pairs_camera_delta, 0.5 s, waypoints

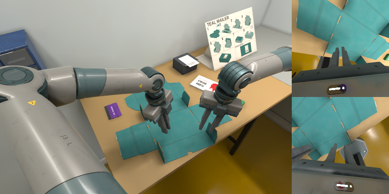R 244 124 691, -10 73 68, 95 28 -17, 29. L 83 130 708, 27 71 65, 56 -66 50, 12. Base. Camera 692, -6 -71 -71

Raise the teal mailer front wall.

R: position x=-7 y=+13 z=-10 rotation rx=-1.6 ry=+19.0 rz=+14.7 grip=-4 | L: position x=+7 y=-3 z=+24 rotation rx=-9.2 ry=-13.9 rz=-15.4 grip=-3 | base forward=+0 left=+0 turn_left=+0.0
